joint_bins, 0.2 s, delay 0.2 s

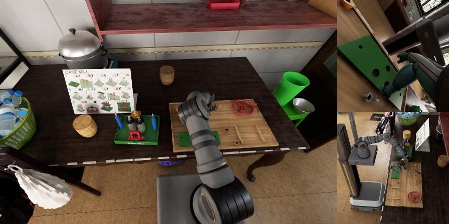R joints -16 73 -41 74 39 89 144, 426 -61 792, -1 20 -98, -100 1 1, 81, tips 13 -1 102, 20 111 92, 4 101 101. Torso joints 578. Base. Camera 15 154 1543, 61 -4 -79, -7 -100 0

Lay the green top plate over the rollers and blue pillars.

129 131 129 126 129 127 128 255 128 128 128 128 128 128 128 131 127 128 128 128 128
